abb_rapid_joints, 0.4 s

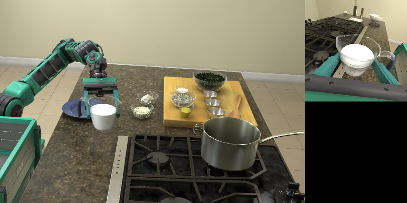R joints 23 73 -122 129 -29 24 -116, 58 -503 152, -89 -22 -41, -24 97 0, 97. Camera -1306 -664 849, 91 -1 -42, 2 -100 6
MoveAbsJ [22.7,73.3,-121.5,129.1,-29.4,24.2,-116.1], vmax, fine, tool0;
g_MoveTo 97.0;

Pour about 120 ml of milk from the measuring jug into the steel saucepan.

MoveAbsJ [28.8,66.1,-120.5,120.0,-32.7,17.0,-121.4], vmax, fine, tool0;
g_MoveTo 86.7;
